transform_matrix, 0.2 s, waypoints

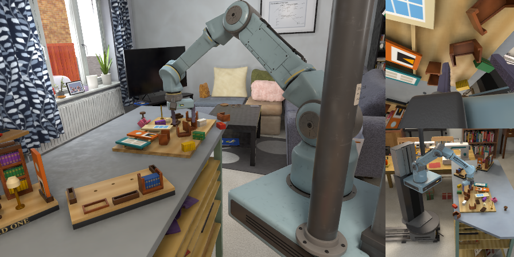R 631 112 83, -1 1 -100, -31 -95 0, 70. Camera -281 599 393, 80 -50 -32, -54 -84 -4
matrix: 0.949 -0.314 -0.007 0.631 -0.314 -0.949 0.005 0.112 -0.008 -0.003 -1.000 0.083; gripper: 0.070

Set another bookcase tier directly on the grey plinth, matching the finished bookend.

matrix: 0.949 -0.317 -0.004 0.631 -0.317 -0.949 0.004 0.113 -0.006 -0.003 -1.000 0.080
